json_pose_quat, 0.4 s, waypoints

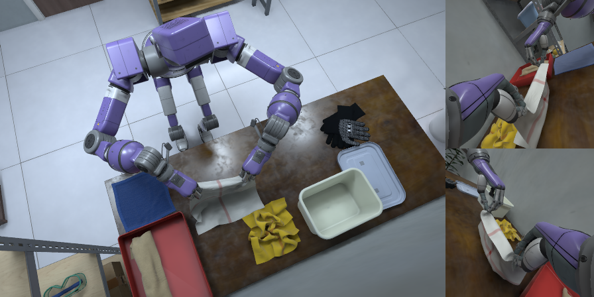R 622 -94 152, 23 18 -96, 75 59 29, 0, tips 16 41 122, 23 57 125, 6 56 124, -10 43 56. L 622 105 152, 19 -23 -96, -59 75 -29, 0, tips 16 -44 121, 22 -54 123, 5 -55 124, -10 -43 56. Base. Camera 867 -68 1200, -33 11 -94, 33 95 0
{"right": {"position": [0.622, -0.094, 0.152], "rotation": [0.066, 0.431, 0.890, 0.133], "gripper": 0.000, "thumb": [0.016, 0.041, 0.122], "index": [0.023, 0.057, 0.125], "middle": [0.006, 0.056, 0.124], "ring": [-0.010, 0.043, 0.056]}, "left": {"position": [0.622, 0.105, 0.152], "rotation": [0.052, -0.323, 0.935, -0.140], "gripper": 0.000, "thumb": [0.016, -0.044, 0.121], "index": [0.022, -0.054, 0.123], "middle": [0.005, -0.055, 0.124], "ring": [-0.010, -0.043, 0.056]}, "base": [0.000, 0.000, 0.000]}

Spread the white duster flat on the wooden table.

{"right": {"position": [0.581, -0.094, 0.116], "rotation": [0.058, 0.435, 0.891, 0.119], "thumb": [0.017, 0.049, 0.119], "index": [0.022, 0.051, 0.123], "middle": [0.005, 0.052, 0.122]}, "left": {"position": [0.581, 0.105, 0.116], "rotation": [0.043, -0.325, 0.936, -0.127], "thumb": [0.017, -0.048, 0.119], "index": [0.023, -0.052, 0.123], "middle": [0.005, -0.052, 0.123], "ring": [-0.010, -0.042, 0.056]}}
